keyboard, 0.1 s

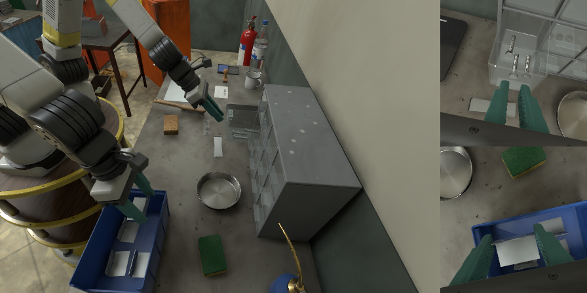R -146 469 248, 26 97 0, -3 0 -100, 59. L 31 453 594, 64 77 -2, -4 0 -100, 16. Camera 642, 5 71 70, 100 -8 0

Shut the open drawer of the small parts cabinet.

R> s2 x10 L> f1
